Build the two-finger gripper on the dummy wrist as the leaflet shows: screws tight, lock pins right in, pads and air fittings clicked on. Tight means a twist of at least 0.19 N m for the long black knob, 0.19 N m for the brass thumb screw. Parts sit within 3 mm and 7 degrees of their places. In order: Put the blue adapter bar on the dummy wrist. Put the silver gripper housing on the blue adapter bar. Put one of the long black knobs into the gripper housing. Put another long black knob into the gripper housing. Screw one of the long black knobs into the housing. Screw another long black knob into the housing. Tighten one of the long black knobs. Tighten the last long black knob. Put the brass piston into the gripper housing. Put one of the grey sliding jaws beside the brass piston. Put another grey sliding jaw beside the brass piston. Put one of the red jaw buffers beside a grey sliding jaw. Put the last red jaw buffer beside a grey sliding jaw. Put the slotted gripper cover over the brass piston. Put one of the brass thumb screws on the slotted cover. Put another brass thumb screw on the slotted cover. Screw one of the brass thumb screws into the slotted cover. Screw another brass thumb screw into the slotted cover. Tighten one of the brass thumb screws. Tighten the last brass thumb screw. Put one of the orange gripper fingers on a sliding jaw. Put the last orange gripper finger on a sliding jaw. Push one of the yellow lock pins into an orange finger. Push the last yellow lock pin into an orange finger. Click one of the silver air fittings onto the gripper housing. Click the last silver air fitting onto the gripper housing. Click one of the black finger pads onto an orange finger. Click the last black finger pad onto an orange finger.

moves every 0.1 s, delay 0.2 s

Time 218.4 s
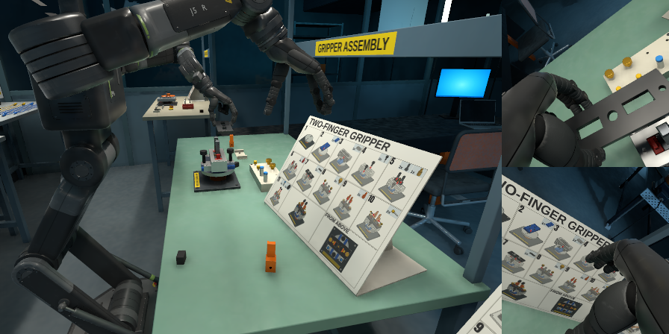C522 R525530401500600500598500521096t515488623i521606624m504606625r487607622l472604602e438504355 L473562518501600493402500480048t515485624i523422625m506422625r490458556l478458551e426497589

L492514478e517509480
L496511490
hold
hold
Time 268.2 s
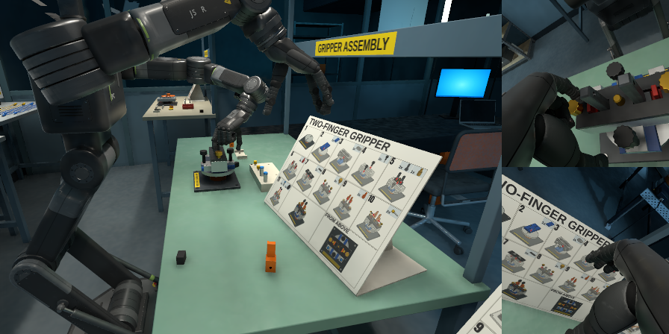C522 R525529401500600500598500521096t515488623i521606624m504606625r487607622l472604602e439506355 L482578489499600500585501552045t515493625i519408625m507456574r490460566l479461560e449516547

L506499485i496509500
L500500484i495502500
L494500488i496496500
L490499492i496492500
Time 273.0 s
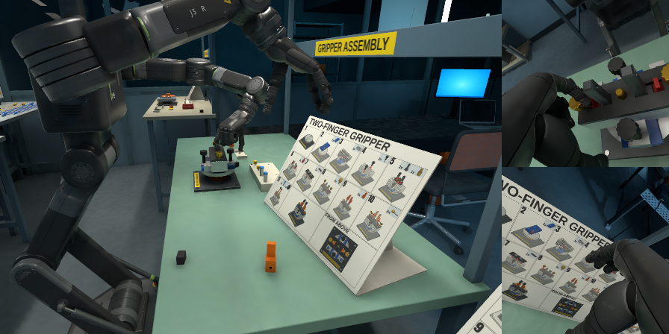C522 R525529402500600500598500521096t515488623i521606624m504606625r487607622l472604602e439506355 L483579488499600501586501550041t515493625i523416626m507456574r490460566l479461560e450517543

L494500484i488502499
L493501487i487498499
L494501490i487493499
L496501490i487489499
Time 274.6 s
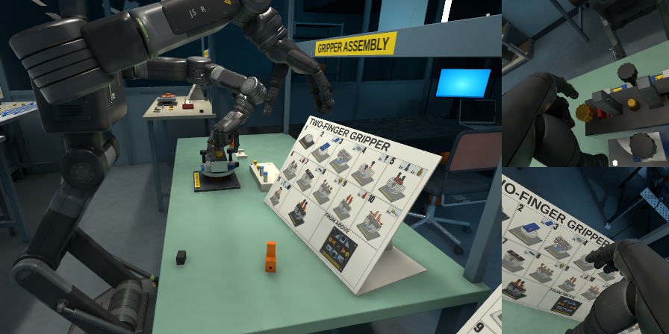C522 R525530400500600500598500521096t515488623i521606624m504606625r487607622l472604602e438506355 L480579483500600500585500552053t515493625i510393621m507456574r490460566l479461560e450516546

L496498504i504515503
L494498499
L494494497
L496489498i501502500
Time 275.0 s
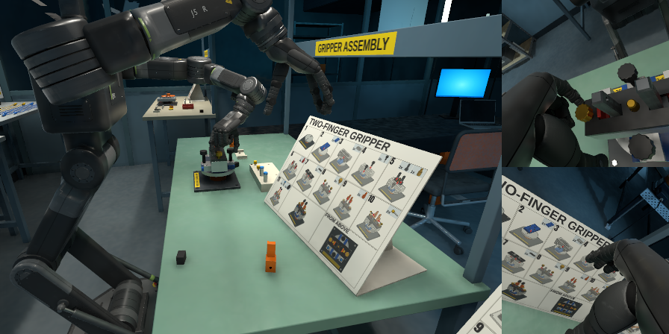C522 R525529402500600500598500521096t515488623i521606624m504606625r487607622l472604602e439506355 L479579484500600500585500553044t515493624i514411625m507456574r490460566l479461560e449516547

L498489500
L499494501
hold
hold
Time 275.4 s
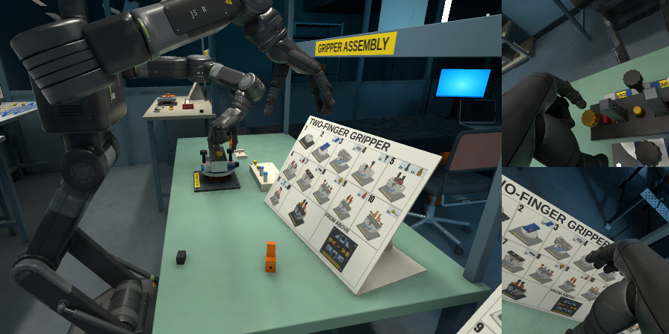C522 R525530401500600500598500521096t515488623i521606624m504606625r487607622l472604602e439506355 L478576483500600500585500553042t515493624i515414625m507456574r490460566l479461560e449514548

hold
Li500499500
Lt500503501i501495501m499500507
Lt500509501i504491501m498493527
Lt500515499i506484499m498467545
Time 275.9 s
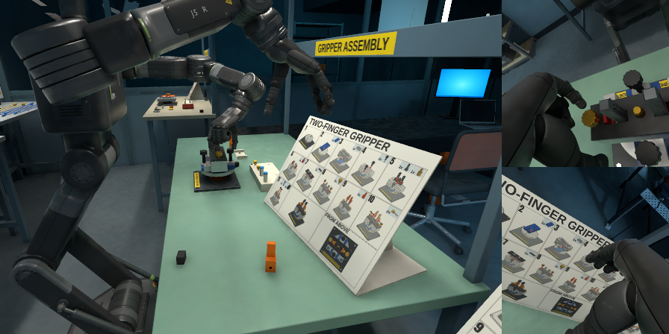C522 R525530401500600500598500521096t515488623i521606624m504606625r487607622l472604602e439506355 L478576483500600500585500553043t515493625i515414625m507456574r490460566l479461560e449514548

Lt500515498i506485498m500444542
Lt500511498i505490498m500450523
Lm502467505
Lm501486500
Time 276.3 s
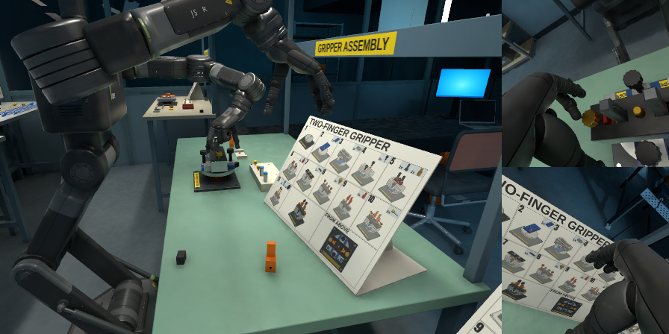C522 R525530401500600500598500521096t515488623i521606624m504606625r487607622l472604602e439506355 L478576483500600500585500553088t515509624i522395625m505416624r490460566l479461560e449514548

hold
hold
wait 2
L497492500500497500500
L495487498500492500500
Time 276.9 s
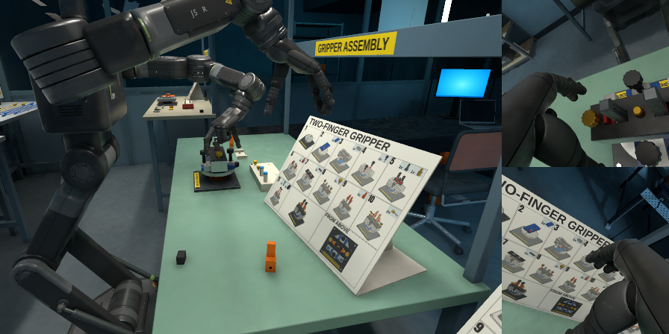C522 R525530401500600500598500521096t515488623i521606624m504606625r487607622l472604602e439506355 L478576483500600500585500553096t515512623i524394624m506394626r490460566l479461560e449514548

L493487497500483500500e497491516
L492492497500475500500t500493501i500506501m500503499e494491524
L492496498500472500500t500487501i500512501m500508499e493493526
L493499498499472500500t500484501i500515501m500511500e493494524
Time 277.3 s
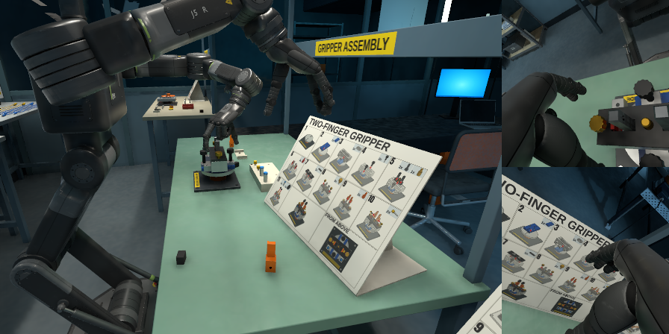C522 R525530401500600500598500521096t515488623i521606624m504606625r487607622l472604602e439506355 L476572482500600500576500565096t515512623i524394624m506394626r490460566l479461560e449512552

L494505498499479500500t500487500i500512500m500513500
L495508498500486500500t500487500i500512500m500513500
L496507498t500486500i500512500m500512500
Lt500487500i500512500m500512500
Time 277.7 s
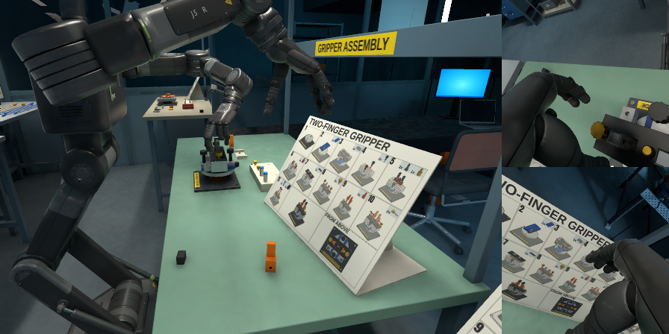C522 R525530401500600500598500521096t515488623i521606624m504606625r487607622l472604602e439506355 L474573481500600500550500586070t515495624i524411625m506407625r490460566l479461560e446510561

L498500501499500499500t500495500i500506500m500512500
Lt500498500i500505500m500510500
Lt500498500i500504500m500505500
L499499501500500500500i500503500m500503500
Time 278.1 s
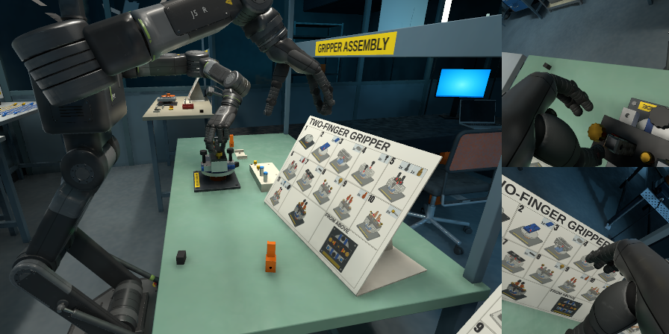C522 R525530401500600500598500521096t515488623i521606624m504606625r487607622l472604602e439506355 L474574480500600500547500588044t515482624i524423625m506423625r490460566l479461560e445510562

Lt500492499i500504499m500504499r500500499l500500499
L499502500t500499500i500501500m500501500r499500500
L499506500i500499500r499500500
L499509501r500500501
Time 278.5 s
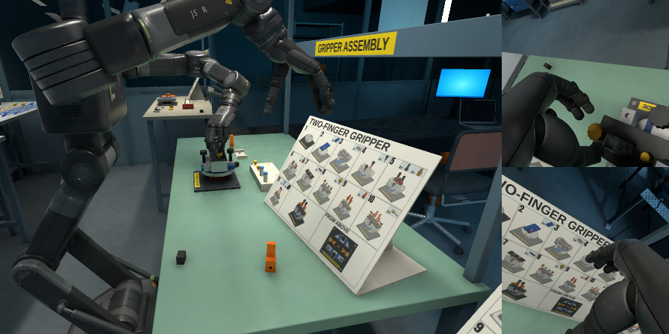C522 R525530401500600500598500521096t515488623i521606624m504606625r487607622l472604602e439506355 L474574481500600500547500588034t515478624i524428625m506428625r490460566l479461560e445510562

L499509501i500499500
L499507501t500495500i500506500m501505500
Lt500489500i500512500m501511500
Lt500488500i500512500m500512500
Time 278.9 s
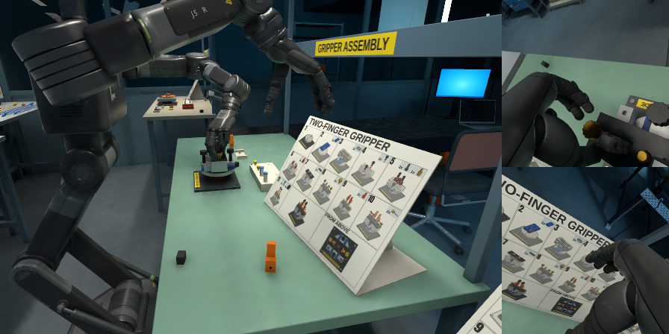C522 R525530401500600500598500521096t515488623i521606624m504606625r487607622l472604602e439506355 L474578480500600500547500588036t515479624i524428625m506428625r490460566l479461559e445513562

Li500505500m500507500
Lt501494498i499501499m499500499r500500499
Lt502482493i498506497m499505496r500500497l501499498
Lt503471487i498512494m499511493
Lt503470487i498513495m500512494r500500497l501500497
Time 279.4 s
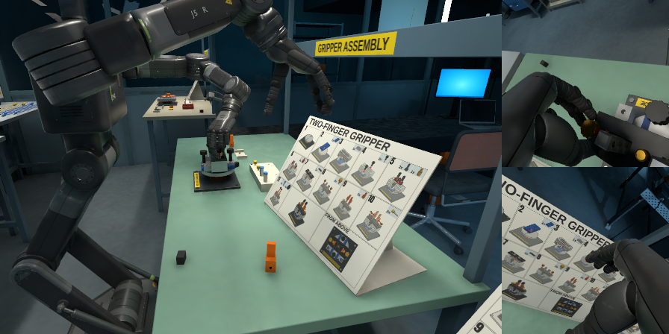C522 R525530401500600500598500521096t515488623i521606624m504606625r487607622l472604602e439506355 L474579481500600500547500588019t515471625i524437625m506437625r490460566l479461559e445513562

L498498499500508500500t503470488i498515495m500513495r500500497l500500498
L498498499500524500500r500500497l500500498e507505478
L498498499500537500500r500500497l500500498
L498498500500543501500t503470487r500500497l501499498e510505459
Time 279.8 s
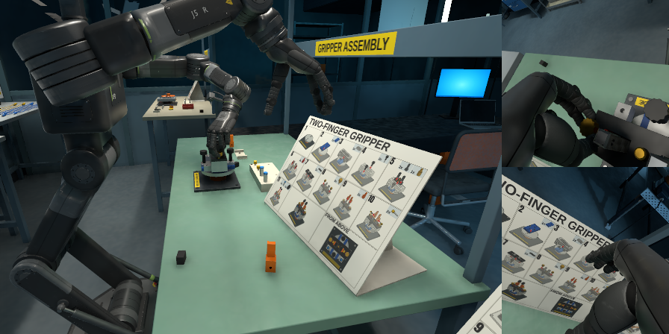C522 R525530401500600500598500521096t515488623i521606624m504606625r487607622l472604602e439506355 L474579481500600500549500587016t515469623i523438624m506438624r490460563l479461556e445513561

L498498500500544501500
L497498501500544500500r500499497l500499498e507509457
L497498501500535500500e504513466
L497498501500519500500
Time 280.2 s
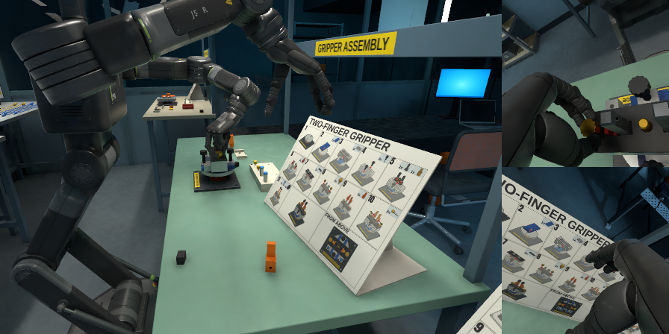C522 R525530401500600500598500521096t515488623i521606624m504606625r487607622l472604602e439506355 L474579481500600500586500550015t516469624i523438625m506439624r490460559l479460554e449516547

Lt501470487r500499499l500499498
hold
hold
Lt500477491i499511496m500508496
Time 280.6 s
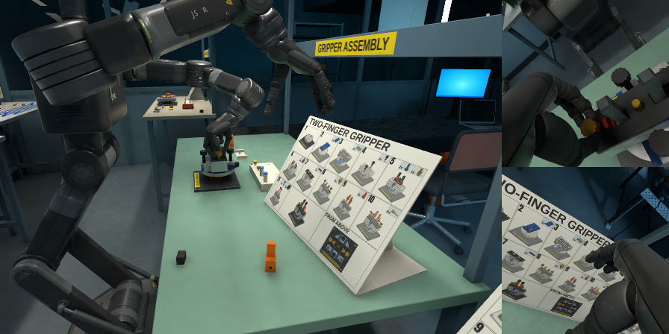C522 R525530401500600500598500521096t515488623i521606624m504606625r487607622l472604602e439506355 L474579481500600500598500522015t516469624i523439625m506440624r490459557l478459551e450519540

L498497501t500492498i500504499m500503499
Lt500501500i500499500m500499500l500500501
Lt500501500i499498500m500499500
Lt500501500i499498500m500498500
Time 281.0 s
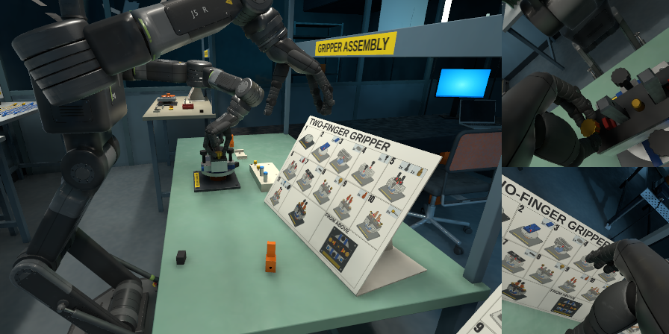C522 R525530401500600500598500521096t515488623i521606624m504606625r487607622l472604602e439506355 L474579481500600500598500521016t516470624i524439625m506439624r490458557l478458551e450519540

L498498501t500501500i500498500m500498500
Lt500505499i500494500m500494500r500501502l500501501
Lt499506500m500494501r500500503l500500503
Lt499504500i500495501m500494501r500501503l501502505
